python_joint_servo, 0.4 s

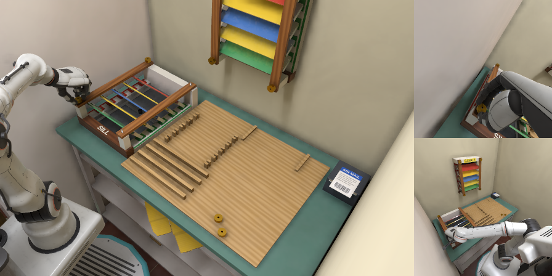R joints -34 -17 126 -49 47 55, 499 211 148, 10 11 -99, 98 -17 8, 16, tips 12 48 175, 34 81 177, 9 89 178, -14 61 79, -31 60 72. Torso joints 347. Base. Camera -260 -710 1034, 64 28 -72, 42 -91 2
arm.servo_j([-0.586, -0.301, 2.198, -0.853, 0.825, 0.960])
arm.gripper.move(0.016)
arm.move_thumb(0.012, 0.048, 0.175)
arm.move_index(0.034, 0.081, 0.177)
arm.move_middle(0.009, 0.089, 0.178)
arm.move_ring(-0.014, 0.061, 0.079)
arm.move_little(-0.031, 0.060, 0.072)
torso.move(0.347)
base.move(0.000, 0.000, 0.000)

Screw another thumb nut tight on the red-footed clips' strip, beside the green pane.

arm.servo_j([-0.589, -0.297, 2.191, -0.869, 0.847, 0.975])
arm.gripper.move(0.017)
arm.move_thumb(0.013, 0.047, 0.175)
arm.move_index(0.034, 0.083, 0.177)
arm.move_middle(0.009, 0.090, 0.178)
arm.move_little(-0.030, 0.059, 0.072)
